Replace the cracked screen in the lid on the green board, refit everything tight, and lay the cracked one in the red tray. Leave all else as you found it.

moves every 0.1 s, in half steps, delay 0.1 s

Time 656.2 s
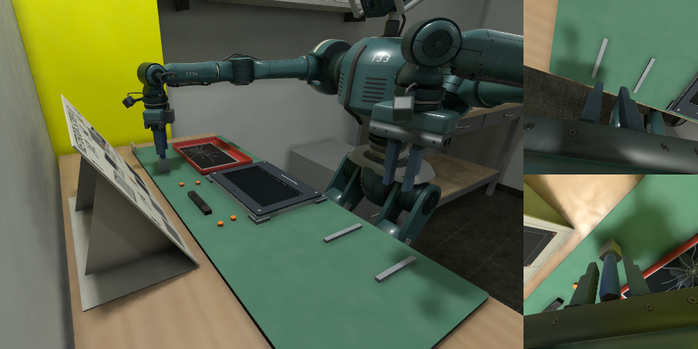C524 R430581463503600500496500600044e485524513 L559555363500600499435501576022e633512356

hold
hold
hold
R500460500 L480508511500502500508
R500418500 L457518521
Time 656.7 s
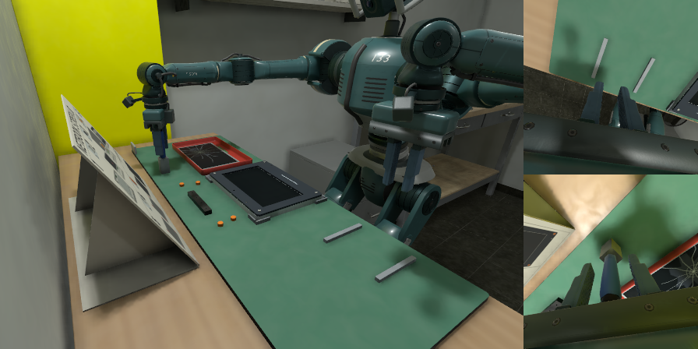C524 R430581463503600500496500600049e485524513 L559555363500600499435501576022e633512356

R500402500 L437526530500502500500
R504414498500498500500 L423532537500504500500e420472497
R522450493500492500500 L415536543500506502500
R544490487500486500480 L411536545500506502500
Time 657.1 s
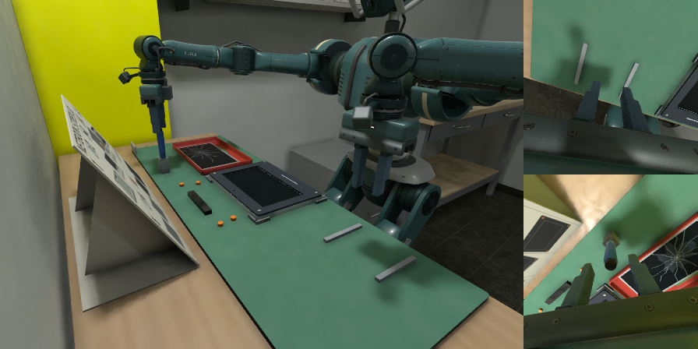C524 R430561463502600500495500600049e486514513 L544562371501600499437501578030e615506355

R563518480500480500500 L409536545
R575532469500474500500 L409536543500504502500
R575548459500472498500e497540516 L409536543500506502500
R566562454500470498500 L409536545500506502500
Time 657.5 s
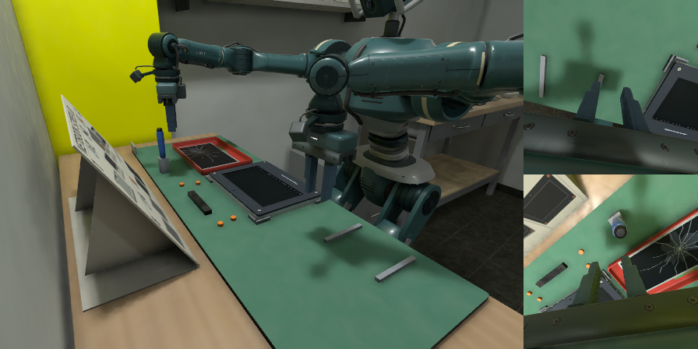C524 R444565457501600500478500598029e484520520 L524570381500600499440501580030e593506358

R554574452500470500500 L409536545500506500500
R542578453500470500500 L409536543e407512543
R535574459500474500500 L409536543500504502500e412514549
R527566467500478500500 L411538543500506502500
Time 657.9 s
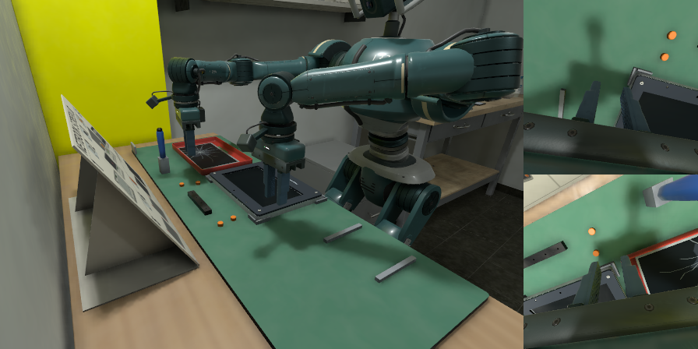C524 R455578448502600500459500591029e484527517 L507577389501600499443501582030e577508365

R517552477500482500500 L423538539500506502500
R510538486498488500500 L435536532
R504520494498494500500 L455532520500502502500
R502506498 L472528511
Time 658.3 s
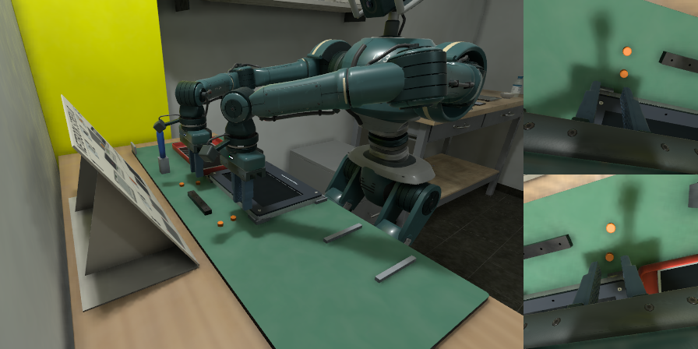C524 R459591443501600500447501585029e486532513 L489587398500600500446500584030e559515377

L486516504
hold
R500500502
hold
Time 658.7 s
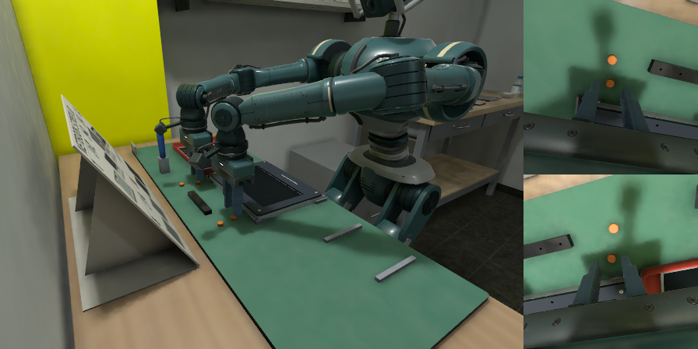C524 R459591443501600500447501585029e486533514 L487590400500600500446500584030e558517379

hold
hold
R500516500 L500516498
R500530500 L500532498
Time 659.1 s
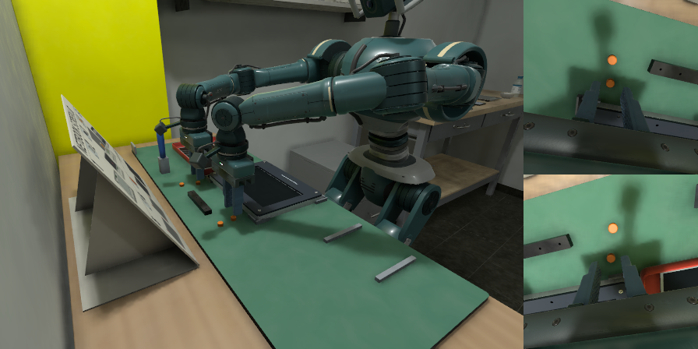C524 R459591443501600500447501585029e486533514 L487590399500600500446500584030e558517379

R498530498 L500532498500502500500
R498518498 L500520500
R500510500 L500508500
hold
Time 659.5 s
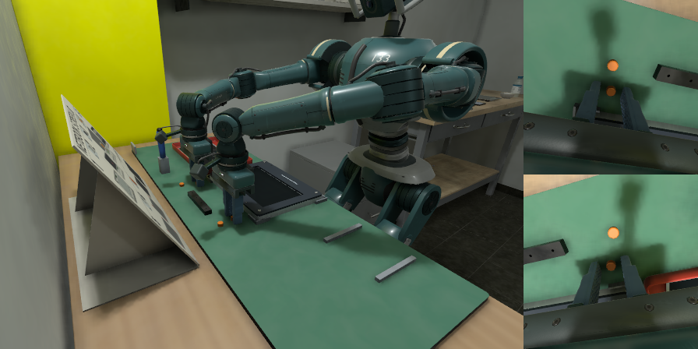C524 R459597443502600500447501585029e486535513 L487595399500600500447500585030e557520379

R500500500
R500500500500500500471 L500500500500500500470
hold
hold
